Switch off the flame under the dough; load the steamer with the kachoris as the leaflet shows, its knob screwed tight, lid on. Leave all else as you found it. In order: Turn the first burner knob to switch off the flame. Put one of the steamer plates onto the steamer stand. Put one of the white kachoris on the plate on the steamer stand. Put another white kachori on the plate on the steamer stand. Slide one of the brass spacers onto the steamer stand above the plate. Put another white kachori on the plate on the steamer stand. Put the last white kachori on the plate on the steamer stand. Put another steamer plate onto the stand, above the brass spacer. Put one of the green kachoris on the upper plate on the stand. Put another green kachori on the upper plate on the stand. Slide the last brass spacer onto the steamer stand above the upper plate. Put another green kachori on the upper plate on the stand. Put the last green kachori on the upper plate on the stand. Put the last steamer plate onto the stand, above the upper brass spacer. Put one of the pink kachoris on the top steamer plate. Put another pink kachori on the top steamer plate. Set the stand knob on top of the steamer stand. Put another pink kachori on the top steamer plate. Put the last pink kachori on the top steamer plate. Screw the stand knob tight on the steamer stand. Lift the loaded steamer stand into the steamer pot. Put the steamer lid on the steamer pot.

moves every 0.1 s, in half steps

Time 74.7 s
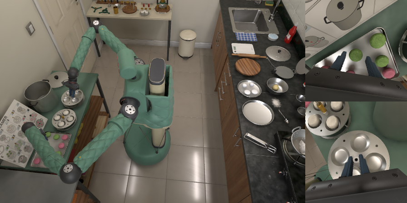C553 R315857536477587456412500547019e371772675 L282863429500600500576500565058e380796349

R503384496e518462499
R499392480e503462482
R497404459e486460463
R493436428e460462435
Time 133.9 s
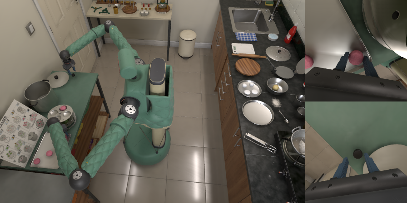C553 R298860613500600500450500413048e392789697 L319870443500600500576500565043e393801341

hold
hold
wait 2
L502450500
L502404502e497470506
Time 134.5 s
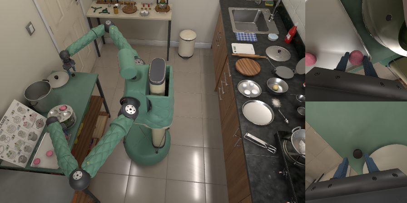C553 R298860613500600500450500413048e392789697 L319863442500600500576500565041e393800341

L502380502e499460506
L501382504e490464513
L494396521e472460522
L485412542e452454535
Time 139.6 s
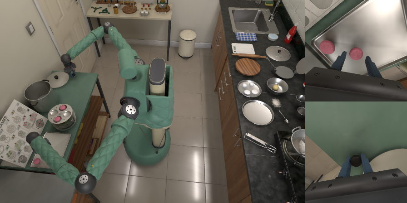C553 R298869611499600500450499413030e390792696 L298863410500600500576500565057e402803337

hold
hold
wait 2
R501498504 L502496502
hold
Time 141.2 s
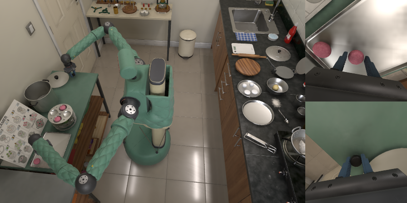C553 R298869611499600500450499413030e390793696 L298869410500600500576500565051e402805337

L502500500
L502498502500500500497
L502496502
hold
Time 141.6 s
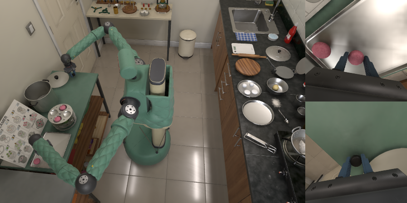C553 R298869611499600500450499413030e390793696 L298870410500600500576500565046e402805337

L502496500500500500497
hold
hold
hold
L502496502500500500497
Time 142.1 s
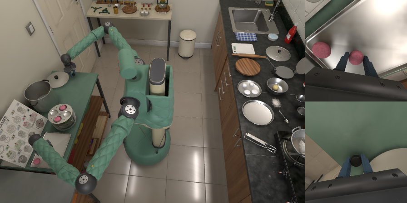C553 R298869611499600500450499413030e390793696 L298870409500600500576500565043e402805337

L502496502500500500496
hold
hold
hold
L504450501e493482505
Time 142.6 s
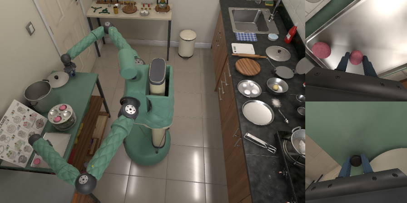C553 R298869611499600500450499413030e390793696 L298870410500600500576500565040e402805337

L502404500
L502382502
L503388507
L501396520e475466514
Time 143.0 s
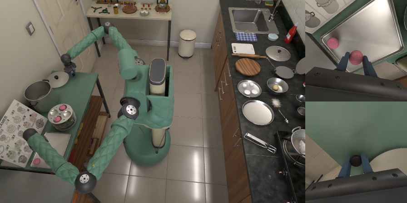C553 R298869611499600500450499413030e390793696 L298848410500600500576500565040e402800337

L500408538e464460521
L499442571e449462528
L498476599e435464536
L498494609e428464543
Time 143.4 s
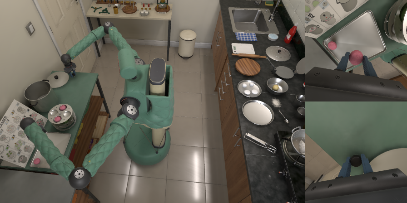C553 R298869611499600500450499413030e390793696 L298836421500600500576500565040e394792342

L500496613e426468547
L500496613e425468551
L498498609e426468555
L498498611e423468560
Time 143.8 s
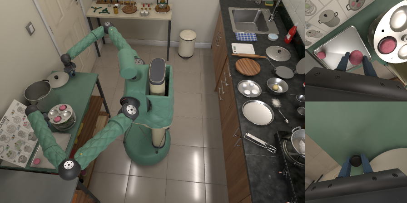C553 R297869611499600500450499413030e390793696 L297835447500600499576500565040e380785352

L498498611e423472564
L500496609e424472569
L500498609e428474571
L498500599e434480568
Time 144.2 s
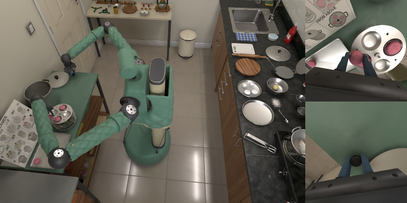C553 R297869611499600499450499413030e390792696 L296836472500600499576500565040e365778365

L498506585e441488563
L500510553
L503514521
L502508502
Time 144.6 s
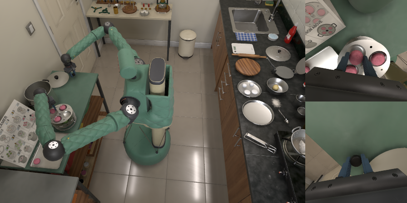C553 R297869611499600499450499413030e390793696 L296838484500600499576500565040e357776374

hold
hold
hold
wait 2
L503498496
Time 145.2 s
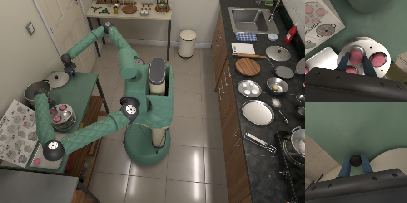C553 R298869612499600499450499413030e390793696 L296839484500600500576500565040e357776374

hold
hold
hold
L502506498
L502516498
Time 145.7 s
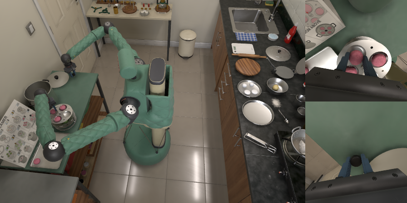C553 R298869612499600499450499413030e390793696 L296840484500600500576500565040e357777373

L502514500
L502508500500500500518
L502502498
L502500498
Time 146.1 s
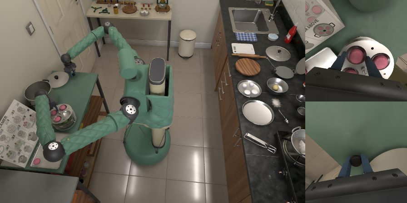C553 R298869612499600500450499413030e390793696 L296842484500600500576500565058e357778373

hold
hold
hold
R502456498500492500500 L497470471
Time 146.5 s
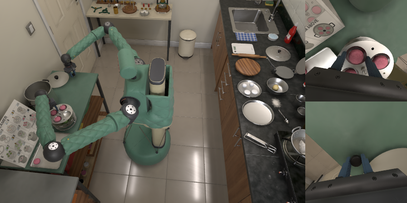C553 R298869612500600500451499413030e390793696 L296842484500600500576500565058e356778373

R502414498500482500500e497472493 L490448440e529494472
R502402498502474500500e497468491 L486456411e542504456
R505420497502468500500e493478491 L484484396e542520452
R503432496500464500500e493482491 L481500390e542530452
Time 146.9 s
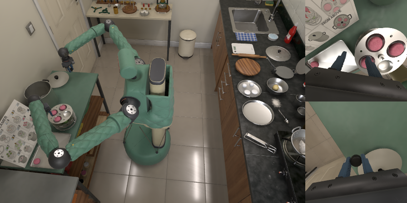C553 R298850611499600500470500405030e392787696 L292835464500600500576500565058e366779364

R501432496500462498500 L479500391e542528456
R504436490500462500500 L479498389e543526458
R507440485500462500500 L481496390e541528462
R510446477500464500500 L483496392e538524468
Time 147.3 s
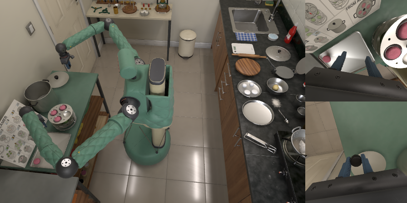C553 R298837609500600500498500400030e392782695 L288835440500600500576499565058e378785353

R511452469500464500500 L481496390e535522471
R512462463502462500500 L479496389e532520475
R515468456500462500500 L481498394e526520480
R519476444500464500500 L481498394e525518482
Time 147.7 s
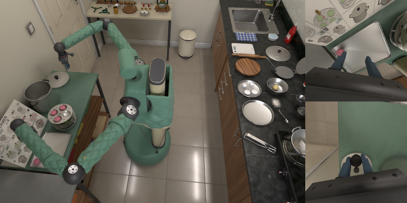C553 R301830601500600500523500403030e389779692 L284835419500600500576499565058e387790346

R522484437500464500500 L482498396e521516485
R524492429500462500500 L485508404e518518487
R524494425500462500500 L487524419e510518491
R525498423500464500500 L492544452e501520496
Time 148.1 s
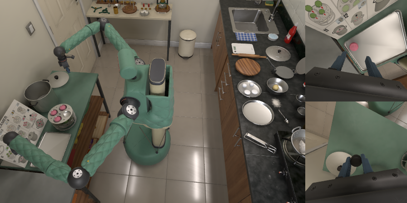C553 R305828586499600501550501413030e383776686 L280838397501600500576499565058e393794342

R527498421498464500500 L497558479e496516499
R527498419498462500500 L503566496
R527498421500462500500 L502562502
R527498419500462500500e449494451 L502562502
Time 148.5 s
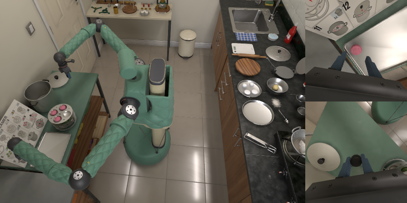C553 R312828566499600501574501433030e374774678 L279854394501600500576500565058e394798341

R527498421500464500500e451492450 L502556502
R524496425498466500500e452496448 L502540502
R524498429498468500500e454498448 L504524503
R518498450500476500500 L504508503
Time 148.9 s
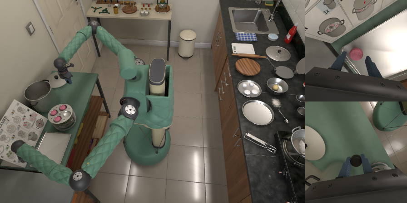C553 R316828549500600500589500454030e365772668 L279863394500600500576500565058e394801341

R513498470500484500500
R508496487
hold
hold
R502498500
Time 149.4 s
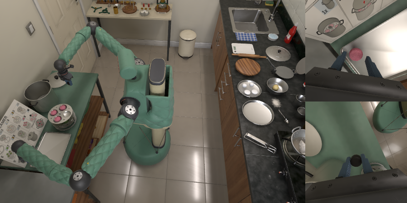C553 R317828547500600500591500458030e363771665 L279863395500600500576500565058e394801341

hold
hold
L502496502
L501494504
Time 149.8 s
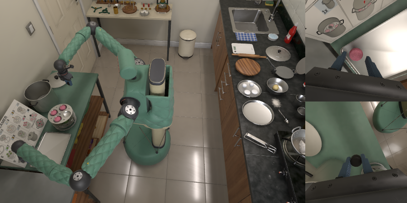C553 R317828546500600500591500458030e362771665 L279863395500600500576500565058e394801341

hold
hold
hold
L504512501500500500497
L504526499500500500496
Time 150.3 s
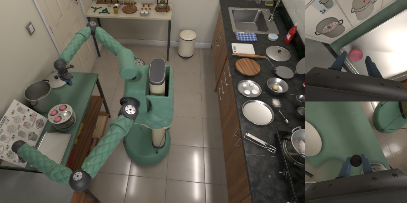C553 R317828547500600500591500458030e363771665 L279865395500600500576500565058e394801341

L504528499
L504518501500500502497
L504508503
L502504502500500500497
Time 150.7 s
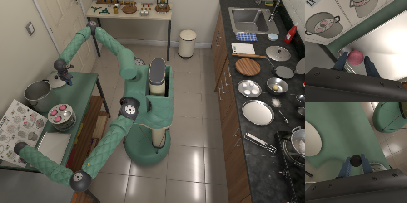C553 R317828546500600500591500458030e363771665 L280869395500600500576500565048e394803340

hold
L502498500500500500497
hold
hold
hold
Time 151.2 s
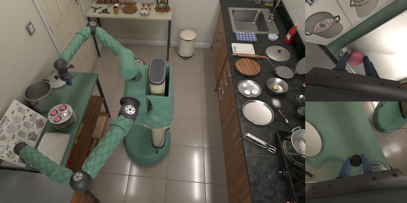C553 R317828547500600500591500458030e363771665 L280870394500600500576500565045e394803340

L502496502500500500497
L502496502500500500496
hold
hold
hold
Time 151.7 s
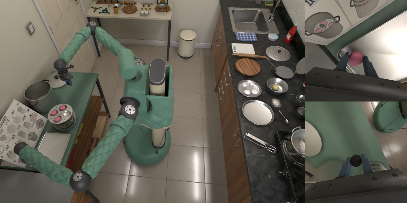C553 R317828546500600500591500458030e363771665 L280870395500600500576500565041e394803340

hold
L502450500e491484507
L502404500e493474507
L504384503e490470509
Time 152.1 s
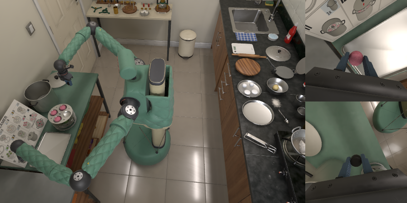C553 R317828546500600500591500458030e363771665 L280860394500600500576500565041e395800340

L505388505
R502498502 L508394515
L515408531
L531440560e484478512
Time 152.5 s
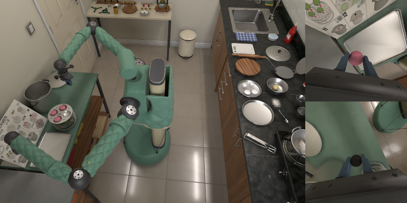C553 R317828547500600500591500458030e363771665 L282837399500600500576500565041e394795341

L545474586e484480512
L549490595
L551496597
L551498597
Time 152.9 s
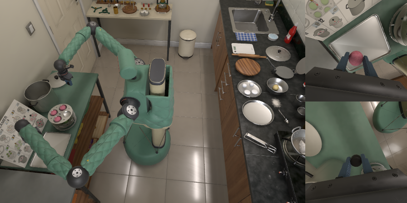C553 R317828547500600500591500458030e363771665 L292835420500600500576500565041e393792343

L551498599e471484518
L551498597e468478521
L553496598e466476525
L551496597
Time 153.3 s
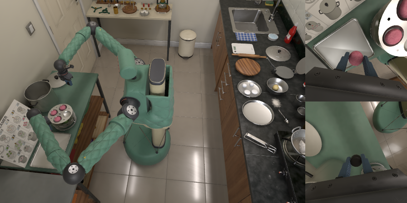C553 R317828547500600500591500458030e362771665 L303835441500600500576500565041e388788346

L551496597
L551498597
L549498595e451474539
L549496595e451468543
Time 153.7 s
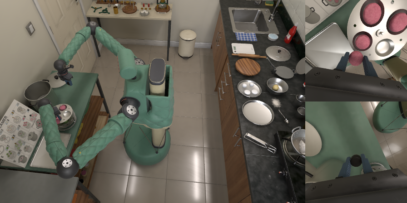C553 R317828547500600500591500458030e362771665 L313836461500600500576500565041e379783352

L549496595e448470548
L548502591e448476548
L540506577
L525510549
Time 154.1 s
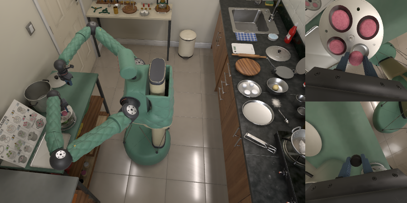C553 R317828547500600500591500458030e362771664 L321837478500600500576500565041e370777362

L513512520
L505508505
hold
hold
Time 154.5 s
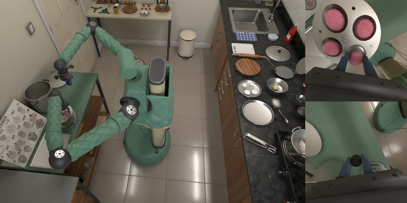C553 R317828546500600500591500458030e362771664 L323839480500600500576500565041e368777363

hold
L502506502
L501516504
L501514504
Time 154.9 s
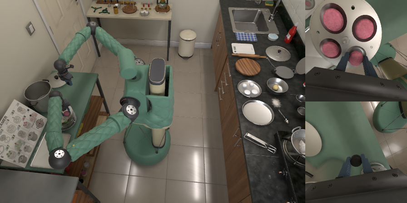C553 R317828547500600500591500458030e362771665 L323841481500600500576500565041e367778363

L502508502500500500516
hold
hold
L502496502
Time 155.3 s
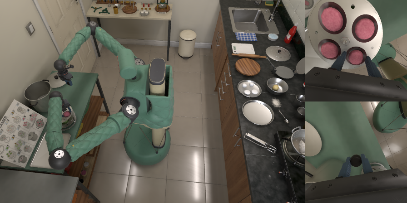C553 R317828547500600500591500458030e362771664 L323842481500600500576500565057e367779363

hold
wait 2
L504472501496490497500
L504450499493480495500e493470519
L503452496491470490500e493468519
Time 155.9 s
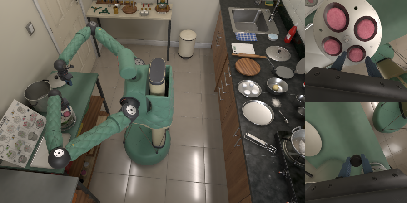C553 R317828547500600500591500458030e362771664 L323839481502600499573500569057e367776364

L502466490492462487500e492482515
L497480471493456483500e500498500
R499498492 L494490452495450479500e510510487
R496498453 L489496442500448476500e520520475
